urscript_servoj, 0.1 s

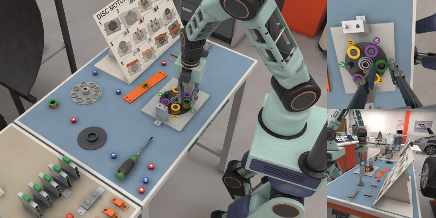R joints -33 29 -52 134 43 35 41, 362 -75 54, 0 0 -100, -100 5 0, 33. Torso joints 389. Base. Camera 122 829 1039, 23 -63 -75, -94 -35 1
servoj([-0.5793, 0.5105, -0.9078, 2.3381, 0.7494, 0.6063, 0.7080])
rq_move(195)
set_torso([0.389])
set_base([0.000, 0.000, 0.0000])

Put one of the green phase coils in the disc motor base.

servoj([-0.5622, 0.5197, -0.8876, 2.3405, 0.7682, 0.5931, 0.6927])
rq_move(213)
